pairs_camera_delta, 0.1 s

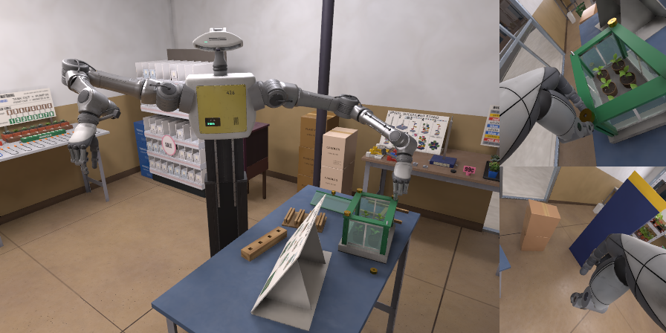R -537 4 1130, 2 93 37, -12 37 -92, 21, tips 14 24 134, 17 77 136, 7 47 80, -11 43 71. L 633 128 1454, 3 93 37, 37 -36 86, 9, tips 15 -32 134, 17 -67 135, 7 -48 78, -11 -44 69. Base. Camera 851, -2 -93 -37

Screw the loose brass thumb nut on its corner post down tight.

R: position x=+0 y=+0 z=+0 rotation rx=+0.0 ry=+0.0 rz=+0.1 grip=-1 thumb thumb_x=+0 thumb_y=+0 thumb_z=+0 index index_x=+0 index_y=+0 index_z=+0 middle middle_x=+0 middle_y=+0 middle_z=+0 ring ring_x=+0 ring_y=+0 ring_z=+0 | L: position x=+0 y=+0 z=+1 rotation rx=+0.2 ry=+6.0 rz=+2.5 grip=-9 thumb thumb_x=+4 thumb_y=-34 thumb_z=-14 index index_x=+7 index_y=+34 index_z=-17 middle middle_x=+0 middle_y=+0 middle_z=-2 ring ring_x=+0 ring_y=+0 ring_z=-3 | base forward=+0 left=+0 turn_left=+0.0
